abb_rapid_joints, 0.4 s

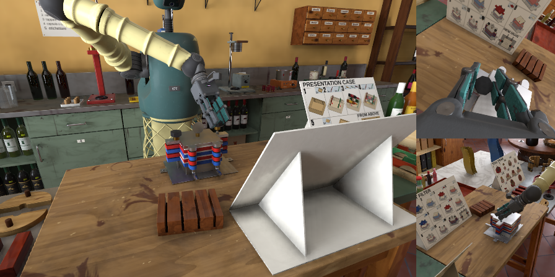R joints 120 22 60 117 58 52 90, 748 92 167, 65 25 -72, 36 -93 1, 34. Torso joints 617. Base. Camera 1468 -117 388, -91 22 -36, 23 97 0
MoveAbsJ [120.3,22.4,59.9,116.8,58.3,51.8,89.6], vmax, fine, tool0;
g_MoveTo 33.8;
Set_torso [617.0];
Set_base [0.0,0.0,0.0];

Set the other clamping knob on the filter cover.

MoveAbsJ [119.6,21.8,59.8,116.7,57.3,53.3,92.0], vmax, fine, tool0;
g_MoveTo 0.0;
Set_base [-0.1,0.0,0.0];
